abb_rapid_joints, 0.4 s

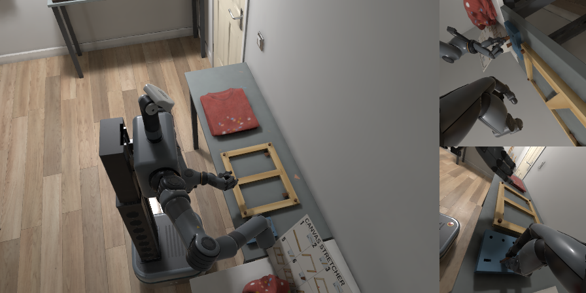R joints 70 96 -97 119 126 -31 -62, 450 -292 57, 0 0 -100, 34 94 0, 0, tips 16 36 124, 24 50 125, 6 44 68, -13 40 60. L joints 2 23 -77 116 -74 -72 0, 380 -18 130, 85 49 -18, -50 87 -1, 18, tips 16 -23 124, 26 -70 125, 6 -44 74, -13 -40 66. Torso joints 662. Base. Camera 133 -909 1575, 12 60 -79, 98 -18 2
T_ROB_R: MoveAbsJ [70.2,95.7,-97.5,118.7,126.5,-31.0,-62.3], vmax, fine, tool0;
T_ROB_R: g_MoveTo 0.0;
T_ROB_R: Set_thumb [15.7,35.8,123.8];
T_ROB_R: Set_index [23.7,49.7,124.5];
T_ROB_R: Set_middle [5.6,44.1,68.2];
T_ROB_R: Set_ring [-13.2,40.3,60.4];
T_ROB_L: MoveAbsJ [1.8,22.9,-76.9,115.7,-73.9,-71.9,0.5], vmax, fine, tool0;
T_ROB_L: g_MoveTo 17.7;
T_ROB_L: Set_thumb [16.4,-22.7,123.8];
T_ROB_L: Set_index [25.6,-70.3,124.9];
T_ROB_L: Set_middle [5.6,-43.5,74.5];
T_ROB_L: Set_ring [-13.1,-40.0,66.3];
Set_torso [662.1];
Set_base [0.0,0.0,0.0];

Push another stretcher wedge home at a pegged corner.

T_ROB_R: MoveAbsJ [72.7,99.6,-95.4,122.0,125.9,-34.5,-58.8], vmax, fine, tool0;
T_ROB_R: Set_thumb [17.4,44.4,121.2];
T_ROB_R: Set_index [23.9,46.0,122.3];
T_ROB_R: Set_middle [5.6,44.1,66.1];
T_ROB_R: Set_ring [-13.2,41.3,58.4];
T_ROB_L: MoveAbsJ [1.8,23.0,-76.9,115.8,-74.0,-71.9,0.5], vmax, fine, tool0;
T_ROB_L: Set_index [26.2,-70.3,124.9];
T_ROB_L: Set_middle [5.6,-43.5,74.6];
T_ROB_L: Set_ring [-13.2,-39.9,66.3];
